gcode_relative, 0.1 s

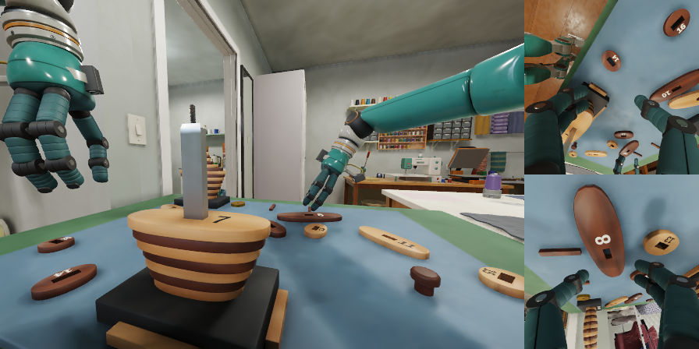R 655 -127 924, -1 54 -84, -98 14 10, 64, tips 0 -41 145, 12 40 147, -12 40 147. L 422 234 1014, 2 -16 -99, 94 33 -3, 65, tips 0 42 146, 12 -40 146, -12 -40 147. Base. Head 0 5. Camera 195 0 1033, 100 0 -9, 0 -100 0

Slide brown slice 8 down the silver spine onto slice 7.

T1 G91 G1 X0.0 Y0.0 Z0.0 A0.0 B0.0 C0.0 S63.9
T2 G91 G1 X0.0 Y0.0 Z0.0 A0.0 B0.0 C0.0 S65.3
